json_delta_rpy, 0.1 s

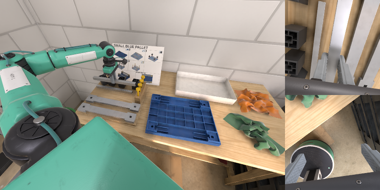R 549 -371 1045, 0 0 -100, 0 -100 0, 110. L 451 574 954, 0 0 -100, -90 -43 0, 20. Base. Head 39 46. Camera 110 52 1424, 54 44 -72, 63 -78 0

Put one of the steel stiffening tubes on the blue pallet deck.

{"left": {"position": {"x": 0.8, "y": -18.9, "z": 11.6}, "grip": 0.00}}
